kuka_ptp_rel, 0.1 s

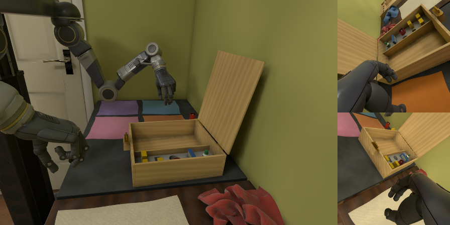R joints 84 32 -42 117 69 -115 -44, 335 -330 183, 0 0 -100, 71 70 0, 23, tips 16 28 125, 24 66 125, 7 66 125, -10 41 66, -21 39 59. L joints 17 33 -5 96 37 -105 -55, 505 198 156, 9 5 -99, -53 85 0, 56, tips 15 -11 124, 24 -81 125, 6 -83 125, -10 -40 66, -21 -39 60. Torso joints 563. Base. Camera 579 -656 469, -5 91 -40, 100 8 5

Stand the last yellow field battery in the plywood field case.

R: GRIP(22.7)
L: PTP_REL {A1 -0.10, A2 1.68, A3 -0.49, A4 -3.59, A5 -0.59, A6 2.30, A7 -2.26}
L: GRIP(36.3)
L: SET_thumb({thumb_x 0.0, thumb_y -1.6, thumb_z 0.0})
L: SET_index({index_x 0.0, index_y 3.8, index_z 0.3})
L: SET_middle({middle_x 0.0, middle_y 3.6, middle_z 0.0})
